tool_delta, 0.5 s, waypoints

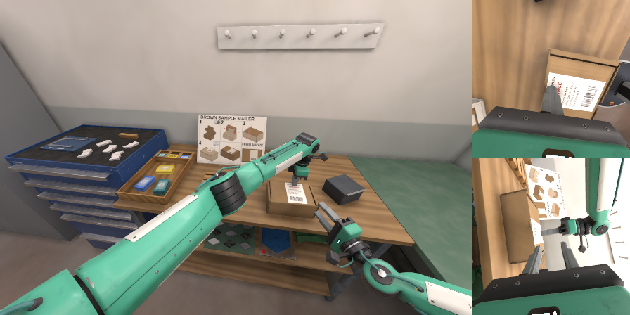R 296 468 356, -28 0 96, 0 -100 0, 40. L 264 501 529, 0 100 4, -13 4 -99, 0. Base. Camera 594, 0 56 83, 100 0 0

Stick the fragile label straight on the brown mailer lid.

R485512474499499500500 L499500504500500500500 B500500500
